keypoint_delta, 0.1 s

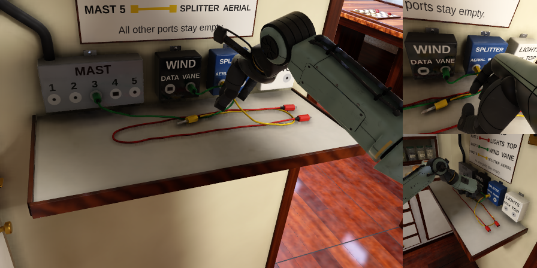R 65 346 716, -41 90 14, 22 -5 97, 11, tips 22 35 129, 23 78 130, 8 53 90, -13 48 80. Camera 415, 3 52 85, 100 -6 0

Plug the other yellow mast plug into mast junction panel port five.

R492503503508503478499503488t500500500i499500500m500500500r500500501
